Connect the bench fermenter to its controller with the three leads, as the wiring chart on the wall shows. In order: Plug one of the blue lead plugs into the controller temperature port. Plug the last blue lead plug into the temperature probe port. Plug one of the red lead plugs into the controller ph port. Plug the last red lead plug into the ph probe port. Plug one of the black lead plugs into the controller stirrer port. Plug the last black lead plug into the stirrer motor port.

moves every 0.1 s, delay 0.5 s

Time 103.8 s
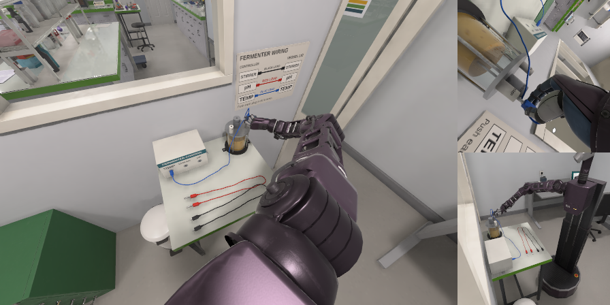C550 R528621406456504589410501455008t512529604i518550605m507549605r491536547l482535543e566574328 E452551

R501508500
R500507500
hold
R499506499
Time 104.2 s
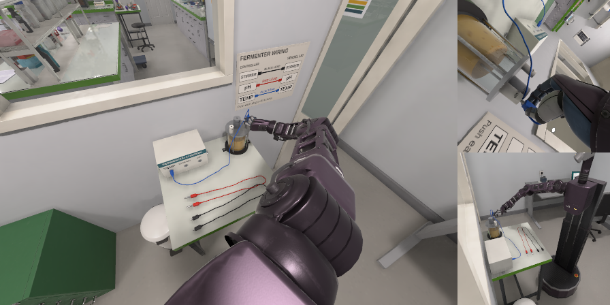C550 R528623407456503590410501455008t511529604i518550605m506549605r491536547l482535543e564576329 E452551

R499506499
R500506499
R500506499
R500506499
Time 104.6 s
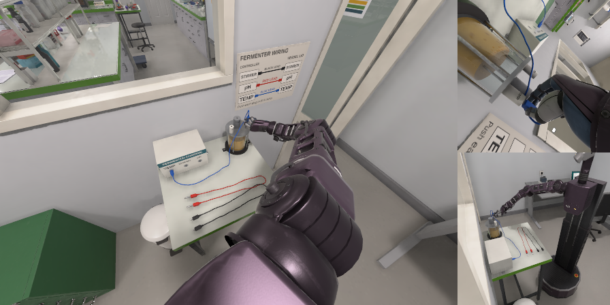C550 R528624407455503589411500455008t511529604i518550605m506550605r491536547l482535543e563578328 E452551

R500507499
hold
hold
R500500499t508535480m498480489
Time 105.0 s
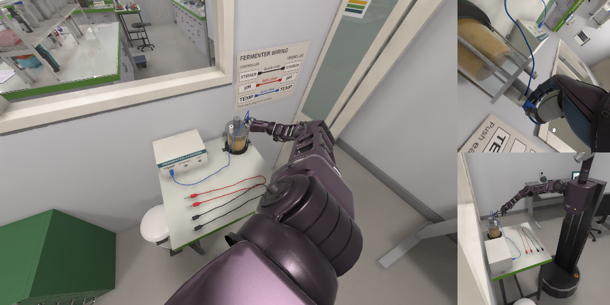C550 R528625407455503589410500455008t511529604i518550605m506550605r491536547l482535543e563578328 E452551

R500495499
R500494499
R500495499m500481489
hold
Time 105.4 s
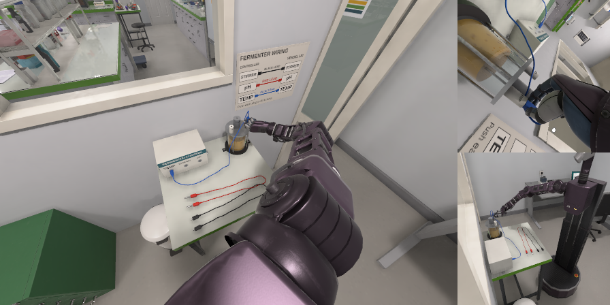C550 R528626407456503590410500455008t511529604i518550605m506550605r491536547l482535543e562579329 E452551

hold
R500500499t503528487i499484493m501486493
R500502499t501510497i500495498m501495498
Rt500499500i499501500m499501500
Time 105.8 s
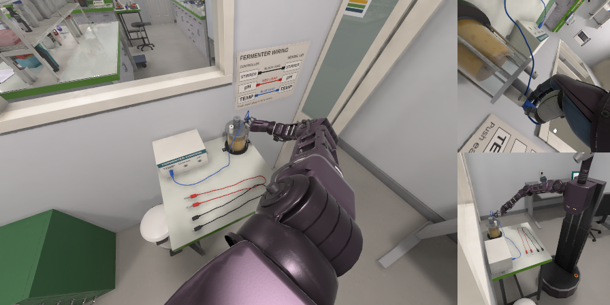C550 R528625406455504589411501455008t513529604i518550605m504549605r491536547l482535543e564576327 E452551

R500502499t500497500i498503500m497503500
R500496499t500495500i499505500m499504500
R500489498t500492500i500507500m500508500r500500501l500500502
R500481496t500494500i501506499m501508499r500498505l500499503
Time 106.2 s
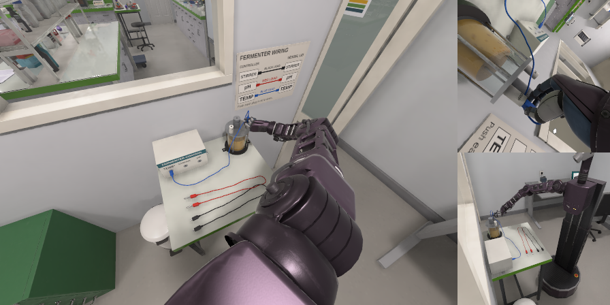C550 R528625406455504589411501455008t513529604i520550606m506550605r491536547l482535543e564576328 E452551

R500478495t500497500i501502500m501503500r500499504l500498505
R500483496i501500500l500499503
Ri501499500m501498500r500500502l500500503
hold
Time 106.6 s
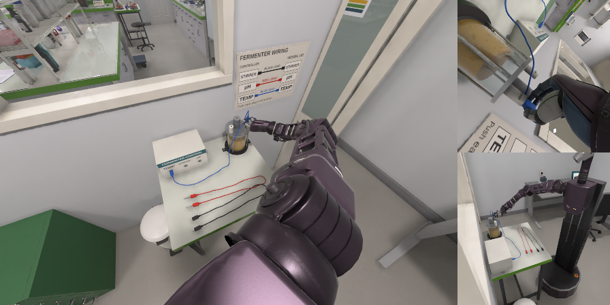C550 R528624406456504590410501456017t513525604i518555606m504554606r491536547l482535543e564577327 E452551

Rr500500502
Rr500500502l501500501
hold
R501495494
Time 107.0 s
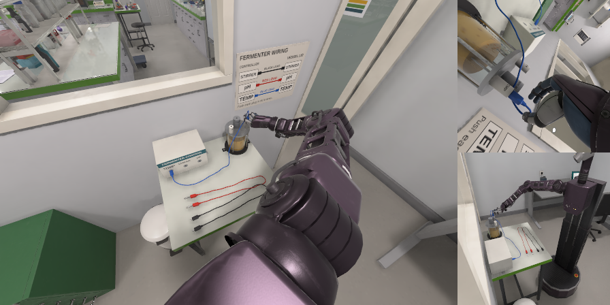C550 R529617405456504590410501456026t513520604i519558605m505559606r491535552l482533547e569569327 E452551

R506487486r500500501
R508482478496503503500
R505484474488508509500
R498492472482511513500
R491501472479513514500
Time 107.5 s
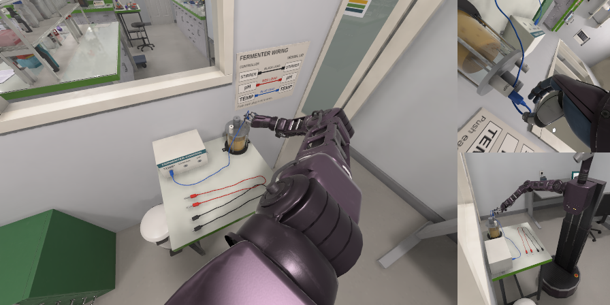C550 R529617405456504590410501456025t513520604i520558605m505558605r491534554l482533549e569568327 E452551

R484510472479513513500t500496500i500505500m500504500
R478516471478513512500e505497497
R473521469477512512500m500504500
R469523467477512512500i500501500
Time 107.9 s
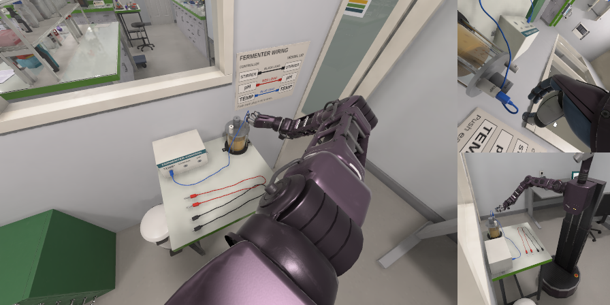C550 R531612398460508591408493461025t513520604i520558605m505558605r491534555l482533550e575557324 E452551

R466526466477513511500
R464527466477513510500
R462527466477512510500
R461526465477512510500
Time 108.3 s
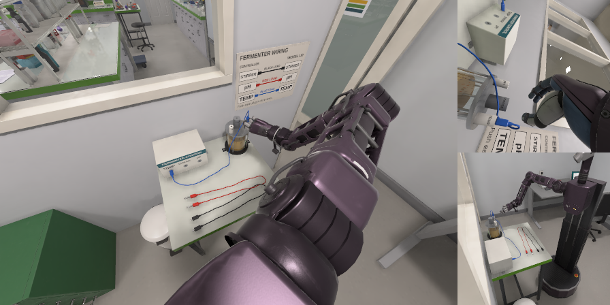C550 R526616387474530592407467485031t512518604i520561605m505561605r491534555l482533550e578551322 E452551

R461525465477512509500
R460525466477512508500
R460525466477512508500
R460524465477512508500e473532507
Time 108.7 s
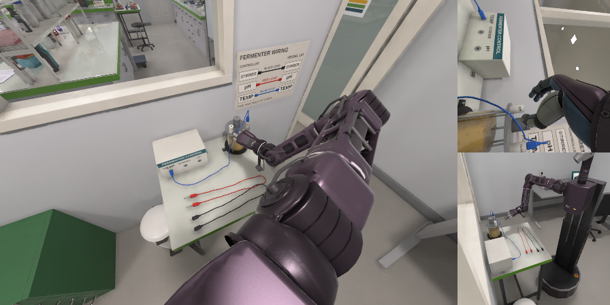C550 R513627373483556581414452515033t512517604i520562605m505563605r491534555l482533550e576556324 E452551

R460523465476513508500
R460522466476513508500
R462521467476513507500
R464520468476514506500
